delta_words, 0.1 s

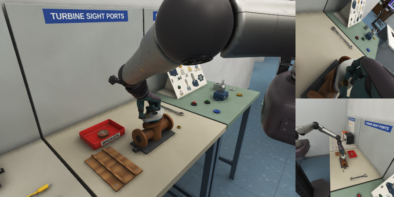R -10 370 658, 0 100 -1, 52 1 85, 7, tips 17 31 106, 18 63 108, 6 43 74, -10 40 66, -21 40 59. Base. Camera 505, -1 40 92, 100 1 0

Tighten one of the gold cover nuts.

R right 1 up 1 tipaway 1 ccw 7 open 1t500496500i501495500m500500500l500500500 B500500500
